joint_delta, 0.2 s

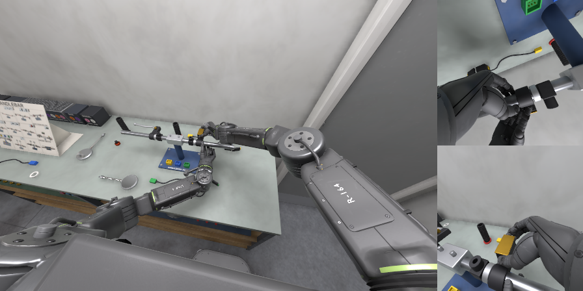R joints 81 -9 -124 49 37 -9 136, 628 197 198, -2 74 -67, 100 2 -1, 36, tips 12 13 104, 20 62 106, 4 62 106, -8 36 47, -19 35 42. L joints 22 27 -60 88 -57 -57 -61, 580 174 169, 82 31 48, -55 18 82, 18, tips 13 -25 104, 20 -54 105, 5 -56 105, -8 -34 53, -18 -33 48. Torso joints 912. Base. Head 11 50. Camera 131 16 718, 63 12 -77, 19 -98 0

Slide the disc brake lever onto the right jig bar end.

R496502511499512498475485t500520496i499489497m501492498r500500500l500500500 L497511502506501504504485t501487497i499507498m500507498r500500498l501500499 B500500500
